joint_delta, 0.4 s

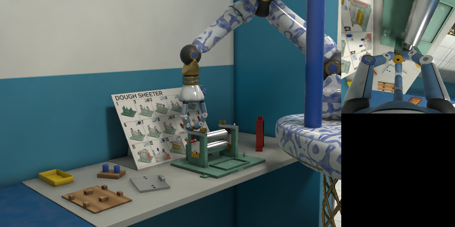R joints -46 42 38 98 -32 51 -98, 202 469 154, 1 1 -100, -96 -27 -1, 19, tips 0 -17 146, 16 9 146, -15 10 145. Torso joints 588. Base. Camera -1122 774 407, 97 -17 -15, -18 -98 -3

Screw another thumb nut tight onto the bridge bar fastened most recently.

R419468382497600473947485t500515493i480489488m515490491 B500500500
